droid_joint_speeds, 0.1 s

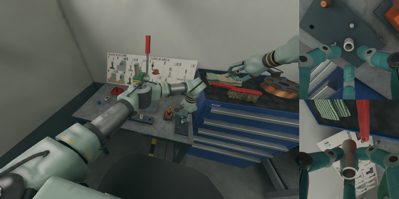R joints 90 48 -64 82 -129 85 50, 696 -301 332, 66 24 -71, -62 71 -33, 20, tips 0 -17 145, 15 9 145, -16 10 145. L joints 83 -8 -91 54 -127 103 102, 552 -102 69, -1 0 -100, 32 95 -1, 27, tips 0 22 147, 19 -11 147, -19 -11 146. Torso joints 348. Base. Head 14 42. Camera 108 17 589, 72 18 -67, 24 -97 0

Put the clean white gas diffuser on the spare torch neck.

[0.00, 0.00, 0.00, 0.00, 0.00, 0.00, 0.00, 0.97, 0.000, 0.000, 0.000, 0.000, 0.000, 0.000, 0.000, 0.000, 0.000, -0.11, 0.02, -0.02, 0.03, -0.04, -0.09, 0.06, 0.81, 0.000, 0.000, 0.000, 0.000, 0.000, 0.000, 0.000, 0.000, 0.000, 0.000, 0.000, 0.000, 0.00, 0.00, 0.00]
